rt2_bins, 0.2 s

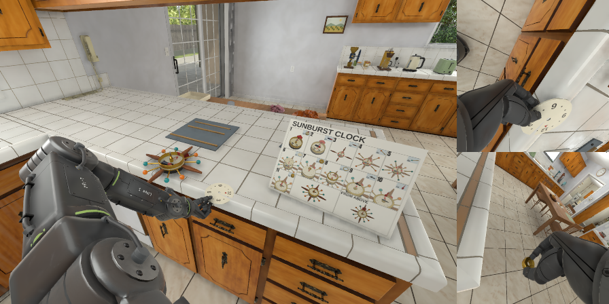R 742 -202 107, 0 0 -100, 95 -32 0, 8, tips 12 26 104, 12 55 106, 5 38 53, -9 36 47, -18 35 42. L 418 512 3, 100 7 -4, 4 0 100, 0, tips 13 -34 104, 20 -44 106, 5 -44 105, -8 -33 51, -17 -32 46. Base. Head 48 33. Camera 114 68 570, 56 62 -54, 74 -67 0

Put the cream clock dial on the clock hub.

0 128 128 128 128 128 128 255 128 128 128 128 128 128 128 128 128 128 128 128 128 128 128 129 129 133 128 128 128 255 128 128 128 128 128 128 128 128 128 128 128 128 128 128 128 128 128 128 128 128
